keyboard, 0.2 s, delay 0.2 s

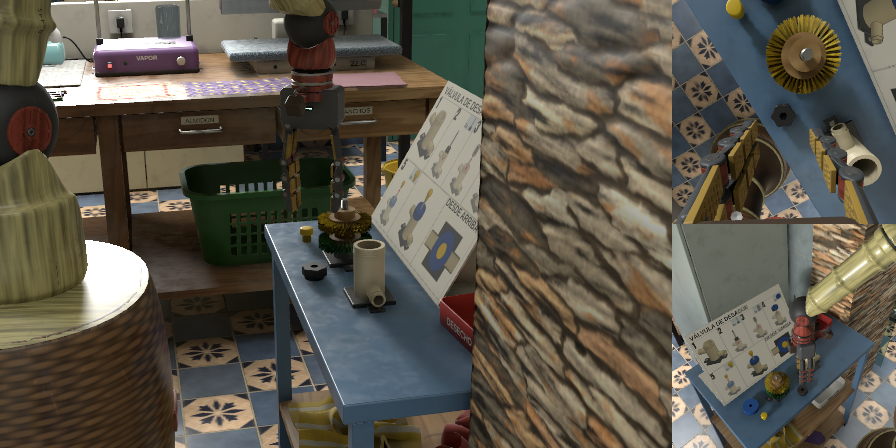R -40 451 1431, 0 100 0, 97 0 -26, 56. Camera 588, 0 33 94, 100 1 0

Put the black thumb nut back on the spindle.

> f23
